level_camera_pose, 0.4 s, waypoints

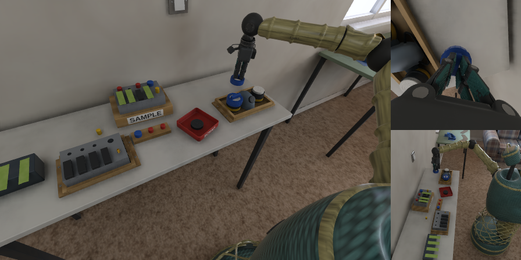R 247 487 853, -2 100 1, 15 -1 99, 11. Base. Camera 568, 4 73 68, 100 -5 0
R562622463498600501515499599011 B500500500

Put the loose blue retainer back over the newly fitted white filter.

R574604450499600501470499595000
